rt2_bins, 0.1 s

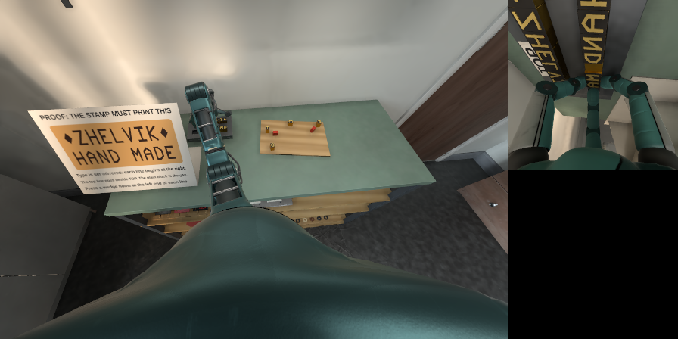R 655 166 44, 9 37 -93, -88 47 10, 14, tips 0 -20 152, 17 10 152, -5 3 147. Base. Camera 97 -7 599, 50 -5 -86, -11 -99 0

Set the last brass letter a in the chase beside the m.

0 128 128 128 128 128 128 229 128 128 128 128 129 128 127 129 128 128 128 128
